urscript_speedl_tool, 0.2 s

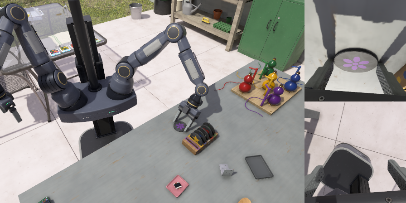R -689 729 680, 0 100 0, -86 0 51, 110. L 157 847 721, -44 82 -37, 64 0 -77, 74. Base. Camera 1663, 0 68 73, 100 0 0

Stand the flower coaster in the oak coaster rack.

speedl(in_tool([-0.001, -0.001, -0.001, 0.00, 0.00, 0.00]), a=5) # right
rq_move(0) # right
speedl(in_tool([-0.027, 0.002, -0.028, 0.00, 0.33, 0.00]), a=5) # left
rq_move(105) # left
set_base([0.000, 0.000, 0.00])
